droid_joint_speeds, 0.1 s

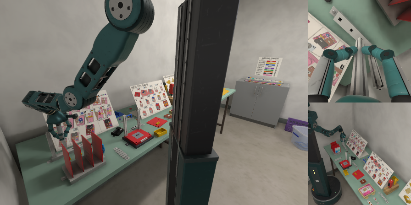R joints 23 35 53 -39 -95 -80, 488 -246 119, 0 0 -100, 55 84 0, 13, tips 0 -14 152, 12 7 152, -15 9 152. Torso joints 822. Base. Camera 59 439 559, -9 -93 -35, -100 9 1

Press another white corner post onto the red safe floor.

[0.40, -0.61, 1.31, -0.02, -0.36, -0.72, 1.00, 0.000, 0.000, 0.000, 0.000, 0.000, 0.000, 0.000, 0.000, 0.000, 0.000, 0.000, 0.000, 0.00]
